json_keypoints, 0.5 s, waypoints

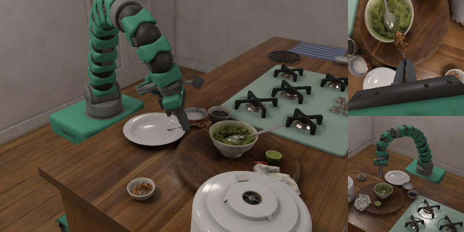R 612 -167 1034, 25 22 -94, 52 -85 -6, 5. Camera 1066 -813 1509, -53 69 -49, 79 61 0
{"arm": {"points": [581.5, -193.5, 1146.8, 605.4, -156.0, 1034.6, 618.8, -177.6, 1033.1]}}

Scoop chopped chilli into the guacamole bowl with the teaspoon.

{"arm": {"points": [598.1, -123.0, 1146.0, 626.3, -94.0, 1032.6, 637.7, -110.6, 1033.0]}}
